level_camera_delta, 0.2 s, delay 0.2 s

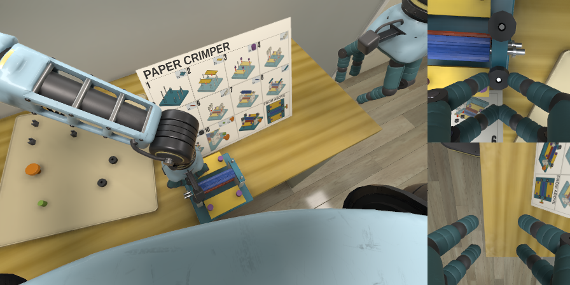R 274 297 275, 0 100 0, -45 0 89, 40, tips 19 -28 131, 19 28 131, -19 28 131, -19 -28 132. L -70 505 168, -5 100 7, -88 -1 -47, 15, tips 19 15 130, 19 -16 130, -19 -5 126, -19 5 126. Base. Head -13 63. Camera 602, 0 89 45, 100 0 0

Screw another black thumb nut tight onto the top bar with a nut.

R500500500500500500499i500500500m500500500r500500500 L502499501500509500485t499468480i500546463m500531473r500469473 B500500500
